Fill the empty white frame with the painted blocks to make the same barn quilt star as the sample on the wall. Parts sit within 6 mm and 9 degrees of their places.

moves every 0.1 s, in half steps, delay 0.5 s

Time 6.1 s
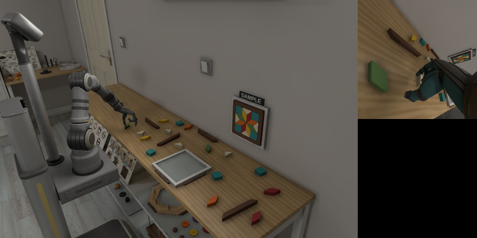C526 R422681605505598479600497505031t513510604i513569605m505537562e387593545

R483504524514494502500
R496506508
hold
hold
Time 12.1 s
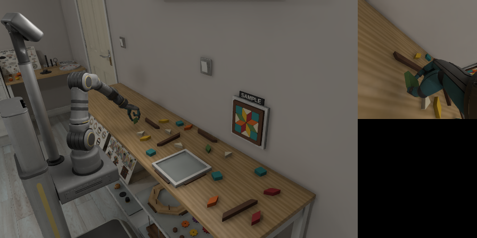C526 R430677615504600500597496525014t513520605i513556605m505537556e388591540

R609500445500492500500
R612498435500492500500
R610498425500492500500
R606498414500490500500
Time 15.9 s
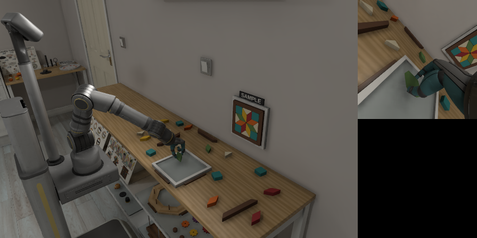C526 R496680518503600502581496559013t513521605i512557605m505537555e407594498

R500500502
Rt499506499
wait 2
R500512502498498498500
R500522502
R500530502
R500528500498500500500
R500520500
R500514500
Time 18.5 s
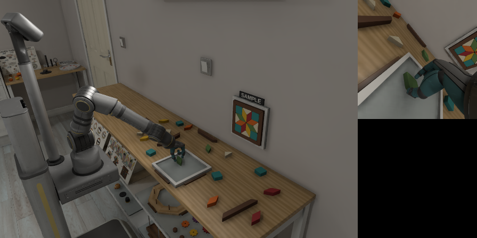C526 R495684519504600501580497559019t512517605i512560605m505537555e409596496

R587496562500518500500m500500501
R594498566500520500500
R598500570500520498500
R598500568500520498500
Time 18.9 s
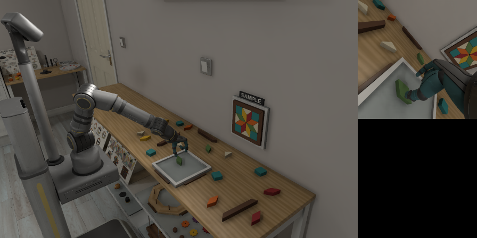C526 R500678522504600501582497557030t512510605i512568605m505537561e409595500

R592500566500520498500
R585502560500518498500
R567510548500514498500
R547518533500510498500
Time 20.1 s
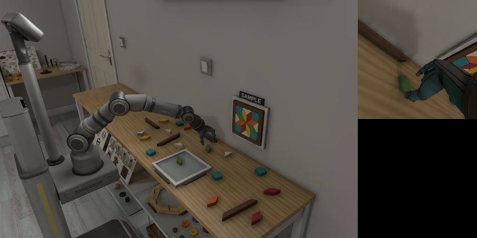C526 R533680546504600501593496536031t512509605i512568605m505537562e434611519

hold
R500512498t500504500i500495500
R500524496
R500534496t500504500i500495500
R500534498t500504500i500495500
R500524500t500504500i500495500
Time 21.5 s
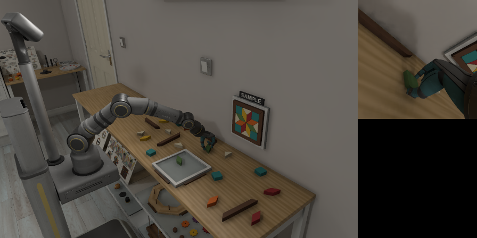C526 R533688545504600501593496536017t512518605i513558605m505537562e436613519

Rt501508498i501492498m500500497
R500494500m500500497
R500486500
R498474498t500507499m500500497
R494466494
R486460482500496500500
R475458465502494500500
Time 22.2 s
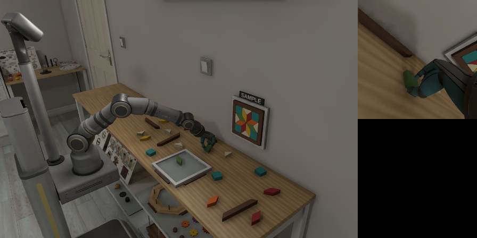C526 R533688545504600501593496536014t513520605i513556605m506537559e436614519

R459462443502490502500
R442466421500486502500
R428476404500484502500
R421486392500482500500
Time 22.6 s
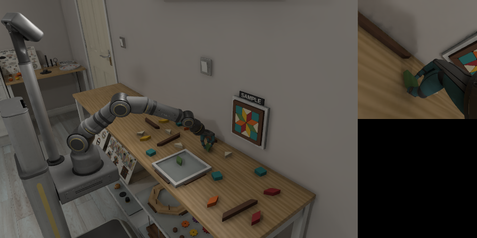C526 R533685545504600501593496536014t513520605i513556605m506537556e435612519

R417494386500480500500
R415498384500480500500
R419500388500480502500
R422500396502482502500
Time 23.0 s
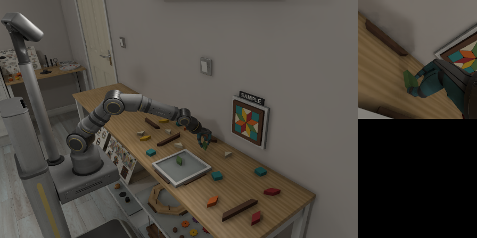C526 R527678537503600501591496540014t512520605i513556605m506537556e430606512

R436504412502484502500
R452508433500488502500
R469512457
R485516478
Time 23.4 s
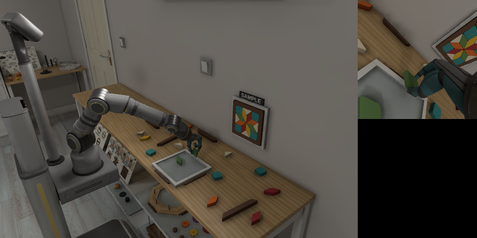C526 R514676518504600501587496550014t512520605i513556605m506537556e419600500

R494514492
R500510498
R500506500500500500500
hold
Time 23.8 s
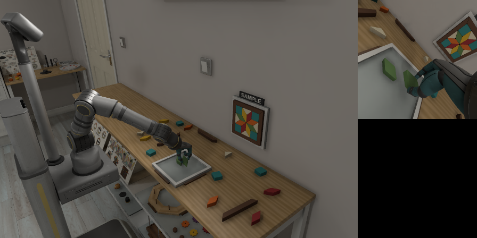C526 R502677503504600502582496558014t512520605i513556605m506537556e411598492

hold
hold
hold
hold
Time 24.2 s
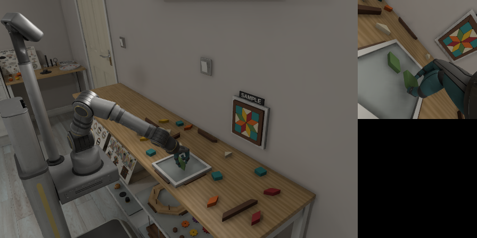C526 R500679500503600502581497559014t512520605i513556605m506537556e410599491

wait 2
R502502500500500502500
R502506500500500504500
R502514500
R502520500
R502524500
R502524500
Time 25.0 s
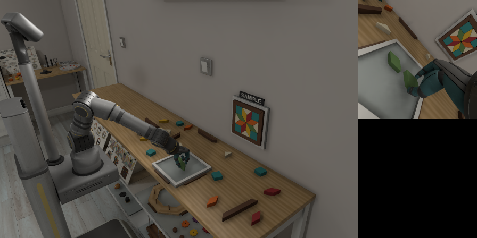C526 R500680500503600502581497559014t512520605i513556605m506537556e410599491

R500518502
R500514502
Rt502508499m500501499
hold
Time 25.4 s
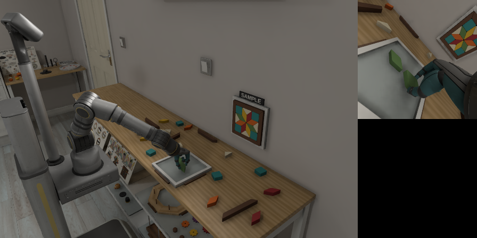C526 R500682500501600502581498559014t512520605i513556605m506537556e412600490

hold
hold
Rt500504499i500497499
R500500500t499500500i500499500
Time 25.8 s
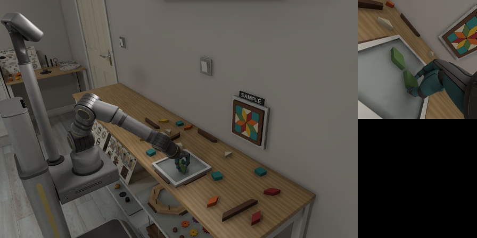C526 R501685500501600502581498559014t512520605i513556605m506537556e413601489

Rt500499500i500501500
R500498500t500498500i500502500
R502490500t500498500i500502500
R502480502t500497500i500503500
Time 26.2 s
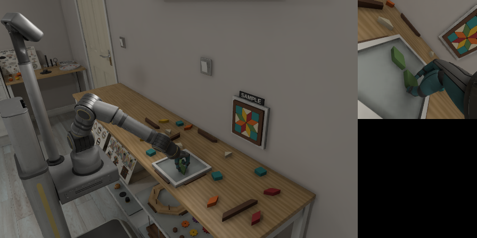C526 R501686500501600502581498559014t514520605i513556605m506538555e413601489

R502470506502502500500t500493499i500508500m500499503
R502464514502504500500t500492499i500510500m500499505
R503462530502510500500m500499506
R505464552502514502500
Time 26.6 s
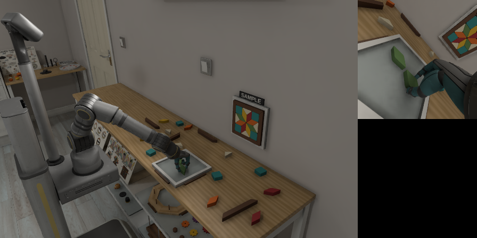C526 R500685500501600502581498559017t513518605i513558605m506538555e413601489

R506474578504522502500m500500503
R510486600504530502500
R511496618506536502500
R511500628506538502500
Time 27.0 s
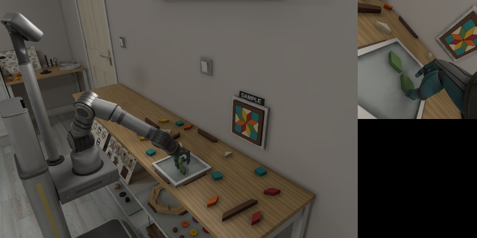C526 R501681501501600502582497558027t513512604i513566605m506537558e411600490

R511500632506538502500
R511500632506538502500
R511500632506540500500
R513500634508540500500
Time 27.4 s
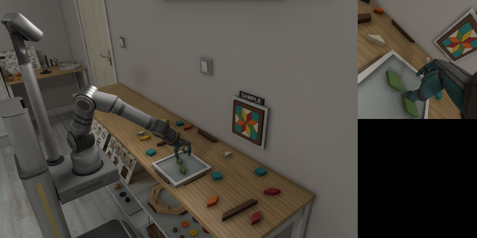C526 R502677514501600504589497546030t513510604i513569605m506536562e410596498

R513498634508540498500
R511498636508540498500
R511496636508540498500
R511496636506540498500
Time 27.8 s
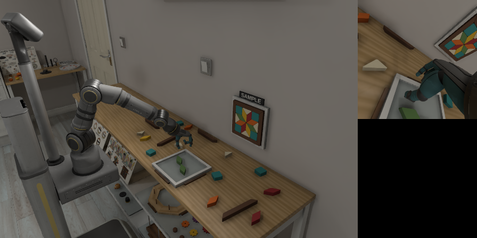C526 R503677536500600508597498525031t513510604i513569605m506536562e411593511

R511498634506540498500
R509498634506540496500
R509500634508540496500
R509500634506540496500
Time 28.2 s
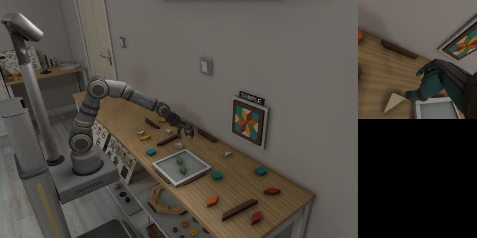C526 R505677558502599512600498503031t513510604i513569605m506536562e412594527

R509500626506538496500
R509502614506534496500
R506510588506526496500
R505518560504518498500
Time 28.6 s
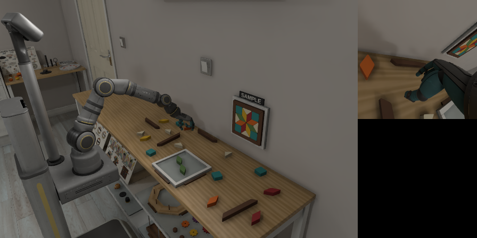C526 R507677580506599514598497480031t513510604i513569605m506536562e412600545

R501522532502510498500
R502520514
hold
R502508500
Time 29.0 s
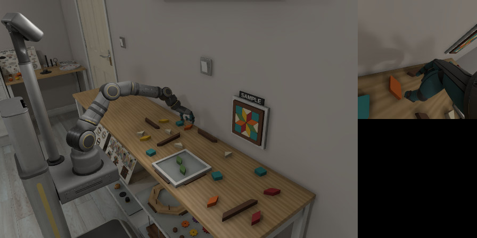C526 R508677601511598516591497459031t513510604i513569605m506536562e413611559

hold
hold
hold
hold
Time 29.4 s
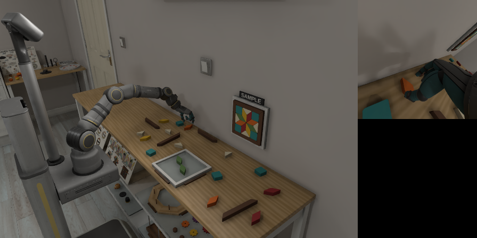C526 R508680607513598516588496453031t513510604i513569605m506536562e415619564

R500498498
hold
hold
hold
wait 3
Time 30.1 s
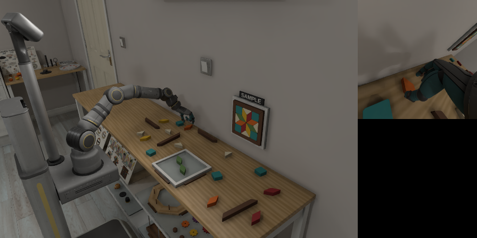C526 R508681607513598516588496454031t513510604i513569605m506536562e416620564

hold
R500498498
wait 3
R500514496t500504500i500497500
R498526496t500506500i500495500
R498536496500502500500i500495500
R500534498t499504500i500495500
R500526498t499504500i500495500
R500518498i500495500
Rt500504500i500495500
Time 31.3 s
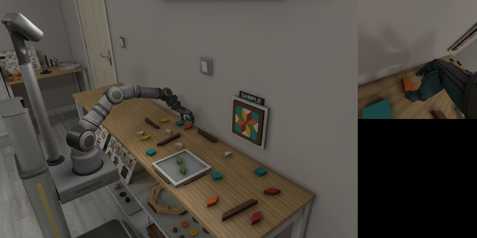C526 R508681607513598517588496454030t513510604i513568605m506536562e415619564

Rt500504500i500495500
Ri500495500
Rt500504500i500495500
Rt500502500i500496499
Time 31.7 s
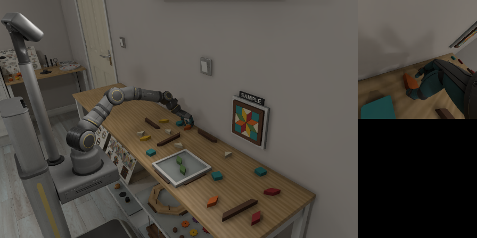C526 R508687606513598516588496453021t513516604i513562605m506536562e416621565

Rt501505499i501494498m500500498
Rm500500497
Rt501508499i501493499
R502494500m500500497
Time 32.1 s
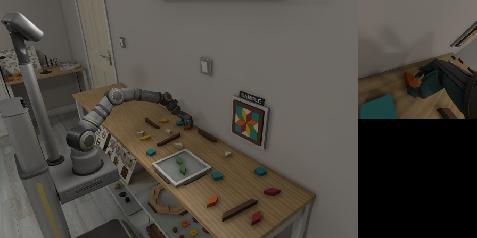C526 R508688606513598516588496453015t512519604i513557606m506536562e415622566

R502486500m500500497
R500476496
R500466490500502500500
R499460476500508500500t500507498m500500498
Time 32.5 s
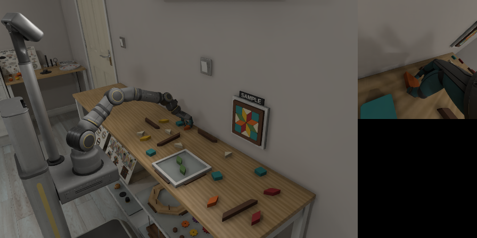C526 R508688606513598516588496453014t513519604i513556605m506537560e415621566

R499456458500514500500
R498460430500524502500e491462476
R498466404500534500500
R497476382500542500500
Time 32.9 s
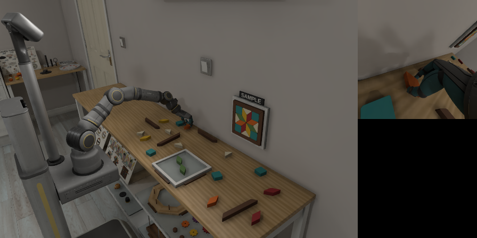C526 R508686606513598516588496453014t513520605i513556606m506537557e415621565

R495486368500548500500
R495494362500550500500
R495498358500550502500
R495500358500550502500
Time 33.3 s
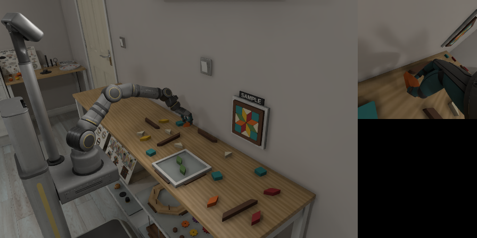C526 R508679599514598515583496445014t513520604i513556606m506537555e414616563

R495500358498550500500
R495498358498550500500
R495498358498550500500
R495498358500550500500
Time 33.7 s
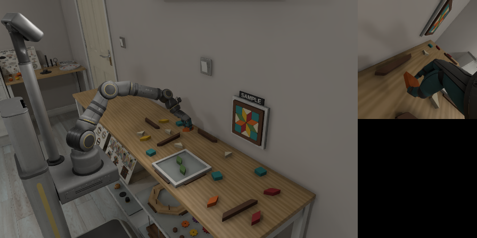C526 R507677577518598512566497425014t513520604i513556606m506537555e412610559

R495500360500550500500
R495500360500550500500
R497500358498552502500
R497500364498550502500
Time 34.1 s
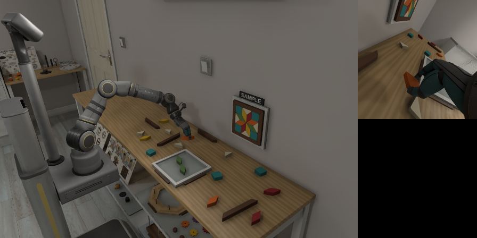C526 R507677553520598506542497409014t513520604i513556606m506537555e412607555

R497500372500546500500
R497502394500538500500
R496508420500528500500
R499512450498518500500
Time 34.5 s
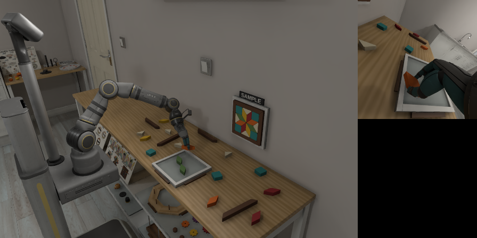C526 R506677529521598500514497401014t513520604i513556606m506537555e415606551

R499516474
R500514490
R500510498500500500500
hold
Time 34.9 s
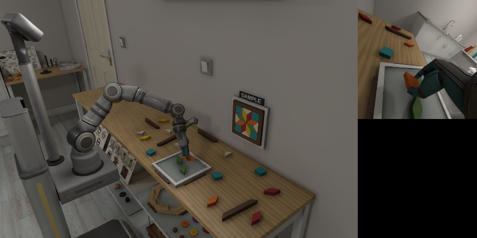C526 R506677509520598495488497401014t513520604i513556606m506537555e422609547

hold
hold
hold
hold
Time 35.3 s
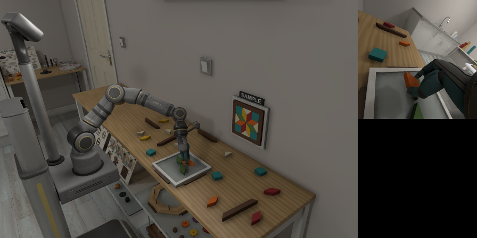C526 R506679504520598493483496402014t513520604i513556606m506537555e425611546

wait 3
R502502500
R502506502500502500500
R502514502
R500520502
R500524500
R500524500
R498520500
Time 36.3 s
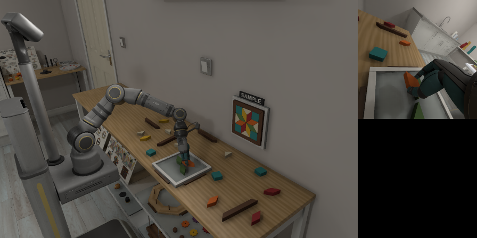C526 R506680504520598493483496402014t513520604i513556606m506537555e425611546

R496514500
hold
hold
hold
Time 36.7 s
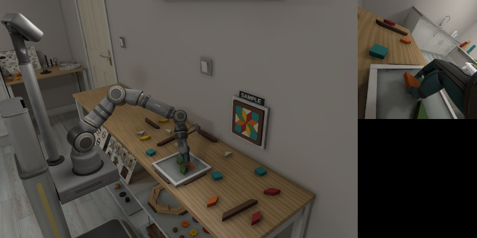C526 R506683504520598493482496402014t513520604i513556606m506537555e426612547

R500500500t500505499i501494498
Rt500502500i500498500
Rt500499500i500501500
R500498500t500499500i500502500
